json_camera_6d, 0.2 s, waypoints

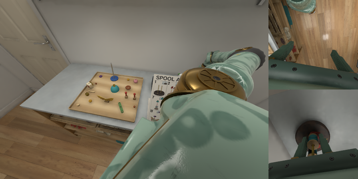R 508 -65 729, 0 67 74, -19 72 -66, 34. L -384 250 81, 0 67 74, -57 61 -55, 110. Base. Head -55 48. Camera 554, 0 -67 -74
{"right": {"position": [0.508, -0.065, 0.729], "rotation": [0.981, 0.143, -0.132, -0.195, 0.725, -0.661], "gripper": 0.034}, "left": {"position": [-0.384, 0.250, 0.081], "rotation": [0.819, 0.426, -0.385, -0.574, 0.609, -0.547], "gripper": 0.110}, "base": [0.000, 0.000, 0.000], "head": [-0.959, 0.839]}

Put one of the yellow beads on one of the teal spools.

{"right": {"position": [0.508, -0.065, 0.728], "rotation": [0.981, 0.142, -0.133, -0.195, 0.725, -0.661], "gripper": 0.041}, "left": {"position": [-0.384, 0.251, 0.081], "rotation": [0.819, 0.426, -0.385, -0.574, 0.609, -0.547], "gripper": 0.110}, "base": [0.000, 0.000, 0.000], "head": [-0.959, 0.839]}
